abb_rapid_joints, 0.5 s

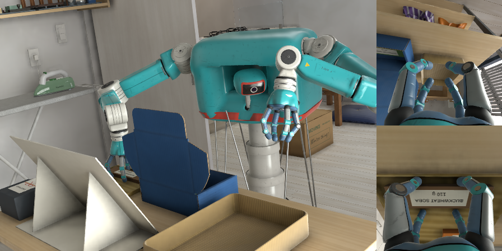R joints 46 59 -50 105 71 -90 15, 436 -308 19, -1 0 -100, 82 57 -1, 88, tips 0 -51 124, 51 0 123, 0 50 123, -51 0 123. L joints 46 58 -26 134 62 -107 20, 423 268 188, 43 0 -90, -64 71 -31, 38, tips 0 25 123, 26 0 123, 0 -26 123, -26 0 123. Torso joints 389. Base. Camera 1584 817 584, -78 -57 -26, -56 82 -12
T_ROB_R: MoveAbsJ [45.7,58.9,-49.7,105.1,70.6,-89.6,15.2], vmax, fine, tool0;
T_ROB_R: g_MoveTo 88.4;
T_ROB_R: Set_thumb [0.0,-51.5,123.6];
T_ROB_R: Set_index [51.2,0.0,122.9];
T_ROB_R: Set_middle [0.0,50.4,123.1];
T_ROB_R: Set_ring [-50.6,0.0,123.0];
T_ROB_L: MoveAbsJ [45.8,57.9,-25.9,134.2,61.9,-107.0,19.8], vmax, fine, tool0;
T_ROB_L: g_MoveTo 37.5;
T_ROB_L: Set_thumb [0.0,25.4,123.1];
T_ROB_L: Set_index [25.5,0.0,122.7];
T_ROB_L: Set_middle [0.0,-25.5,122.7];
T_ROB_L: Set_ring [-25.5,0.0,122.7];
Set_torso [388.7];
Set_base [0.0,0.0,0.0];

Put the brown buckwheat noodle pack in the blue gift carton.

T_ROB_R: MoveAbsJ [45.7,58.9,-49.7,105.2,70.5,-89.6,15.3], vmax, fine, tool0;
T_ROB_R: g_MoveTo 64.5;
T_ROB_R: Set_thumb [0.0,-39.4,122.6];
T_ROB_R: Set_index [39.1,0.0,123.0];
T_ROB_R: Set_middle [0.0,38.4,123.0];
T_ROB_R: Set_ring [-38.6,0.0,123.0];
T_ROB_L: g_MoveTo 37.9;
T_ROB_L: Set_thumb [0.0,25.5,123.1];
T_ROB_L: Set_index [25.9,0.0,122.8];
T_ROB_L: Set_middle [0.0,-25.9,122.8];
T_ROB_L: Set_ring [-25.9,0.0,122.8];
